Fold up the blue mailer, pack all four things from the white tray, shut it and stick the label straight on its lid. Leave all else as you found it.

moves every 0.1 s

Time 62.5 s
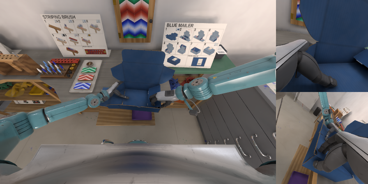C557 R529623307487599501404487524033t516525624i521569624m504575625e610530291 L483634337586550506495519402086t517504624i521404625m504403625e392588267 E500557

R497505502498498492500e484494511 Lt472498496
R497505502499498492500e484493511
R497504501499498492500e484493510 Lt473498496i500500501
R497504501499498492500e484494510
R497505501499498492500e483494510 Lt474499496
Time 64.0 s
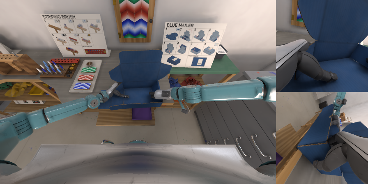C557 R532632327495585552400492505028t516525624i521567625m504570624e616553285 L483635337586551507496521402074t524494626i520404626m504406625e392588267 E500557

R501503520515500499500t498505499i500502500m500502500 Lt491507499i501500500
R500502511t499502499i500503500 Lt491508499i501499500
Rt499500500m500502501 Lt491509499m500499500
Rt499499500
Rt500502500i500498500 Lt491510499i501500500
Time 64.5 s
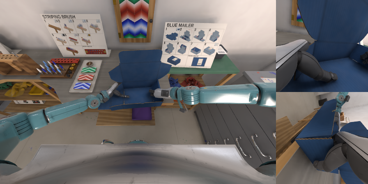C557 R532632331496580560400492504032t515525624i521571625m504573625e617559283 L483635337586551508496522402076t524494626i521402625m504404625e392588267 E500557

Rt500505499i500496499m500499499 Lm500499500
Rt501510498i500494499m500497499
R502501500t502519495i499488497m500494498
R503502500t502522493i499486496m500494498
R502502499t502522492i499486496m500493498
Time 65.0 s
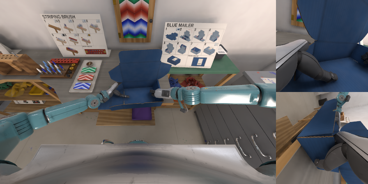C557 R533632331496580560400492504021t515531623i521567624m504567623e617559282 L483635337586551507496521402077t524495626i521402625m504404625e392588267 E500557

R502502499t502521493i499485496m500495499
R502502500t503522492i500484495m500495499
R503503500t503523492i500482495m500494499
R504503500t503524490i500481494m500493498
R504504500t503524491
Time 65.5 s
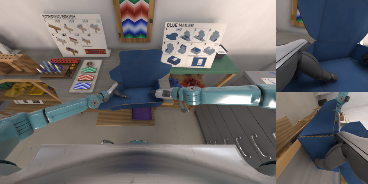C557 R534632331495580560400492504019t515533623i522566625m504567624e618559281 L483636337586551507495522402078t525495626i521402625m504404625e392588267 E500557

R504504500
hold
L503504496
hold
hold
